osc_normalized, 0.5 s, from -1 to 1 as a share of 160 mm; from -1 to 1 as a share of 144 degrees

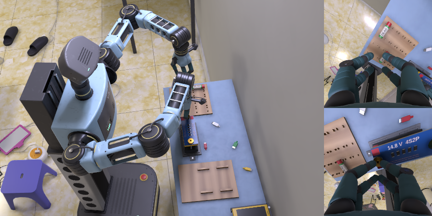R 400 120 111, -8 1 -100, -11 -99 0, 6, tips 18 -11 131, 19 12 131, -19 6 129, -19 -6 129. L 385 324 151, 0 -1 -100, 70 -71 1, 17, tips 19 17 131, 19 -17 131, -19 -17 130, -19 17 131. Base. Camera 531 -814 1411, -14 59 -80, 99 11 -9

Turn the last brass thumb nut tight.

[0.088, 0.069, -0.001, 0.001, -0.002, -0.431, 1.00, 0.000, 0.000, 0.000, 0.000, 0.000, 0.000, 0.000, 0.000, 0.000, 0.000, 0.000, 0.000, 0.000, 0.000, 0.000, 0.000, 0.000, 0.000, 0.69, 0.000, 0.000, 0.000, 0.000, 0.000, 0.000, 0.000, 0.000, 0.000, 0.000, 0.000, 0.000, 0.000, 0.000, 0.000]
